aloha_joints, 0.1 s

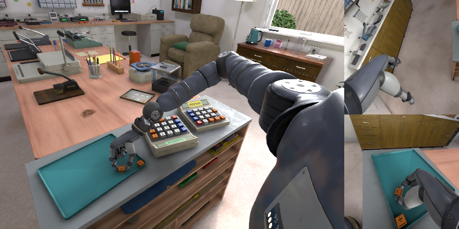R joints 84 75 -114 108 94 -19 19, 482 -279 19, -10 42 -90, 98 22 0, 10, tips 15 29 124, 16 63 126, 6 45 63, -10 43 56, -22 42 51. L joints 87 51 -60 120 68 -99 61, 503 197 294, 0 0 -100, -100 0 0, 96, tips 15 12 123, 21 -106 124, 4 -106 125, -13 -107 122, -28 -104 102. Torso joints 617. Base. Camera 255 123 534, 13 -83 -55, -98 -19 6
[1.524, 0.895, -1.056, 2.097, 1.184, -1.724, 1.061, 1.00, 0.015, 0.012, 0.123, 0.021, -0.106, 0.124, 0.004, -0.106, 0.125, -0.013, -0.107, 0.122, -0.028, -0.104, 0.102, 1.458, 1.314, -1.989, 1.878, 1.640, -0.327, 0.326, 0.10, 0.015, 0.029, 0.124, 0.016, 0.063, 0.126, 0.006, 0.045, 0.063, -0.010, 0.043, 0.056, -0.022, 0.042, 0.051, 0.617, 0.000, 0.000, 0.000]

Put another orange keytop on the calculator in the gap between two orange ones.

[1.525, 0.895, -1.055, 2.097, 1.185, -1.725, 1.061, 1.00, 0.015, 0.012, 0.123, 0.021, -0.106, 0.124, 0.004, -0.106, 0.125, -0.013, -0.107, 0.122, -0.028, -0.104, 0.102, 1.470, 1.324, -1.981, 1.890, 1.635, -0.347, 0.336, 0.15, 0.015, 0.025, 0.124, 0.016, 0.066, 0.126, 0.006, 0.045, 0.063, -0.010, 0.043, 0.056, -0.021, 0.041, 0.051, 0.617, 0.000, 0.000, 0.000]
